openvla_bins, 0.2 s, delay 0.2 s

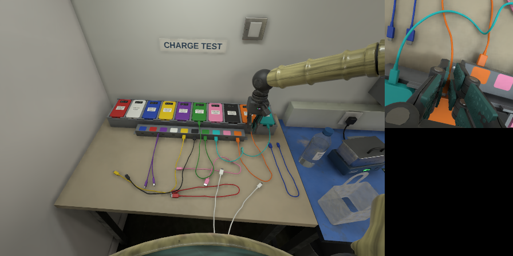R 281 -7 878, 0 78 62, -100 -5 6, 11. Base. Camera 1495, 0 -71 -70

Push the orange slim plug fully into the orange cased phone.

128 125 131 125 128 128 0 128 128 128
